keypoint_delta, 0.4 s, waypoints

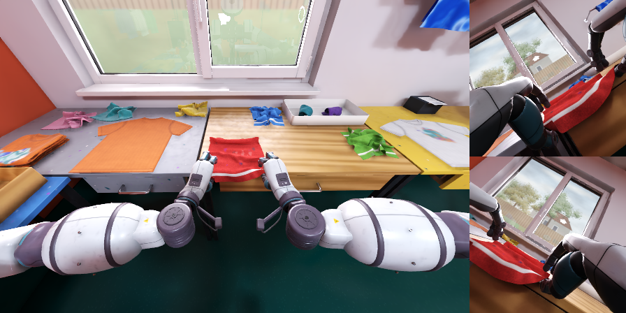R 109 431 407, -12 64 76, -9 -77 63, 20, tips 21 37 153, 29 76 155, 6 79 154. L -91 453 415, 9 67 74, -10 75 -66, 60, tips 21 -18 153, 30 -98 155, 5 -99 155. Base. Head 0 42. Camera 1220, 0 67 74, 100 0 0

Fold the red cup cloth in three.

R501507492496484515499507494t500508500i500490500m500492500 L502510499502496507503493503t500500500i500500500m500500500 B500500500
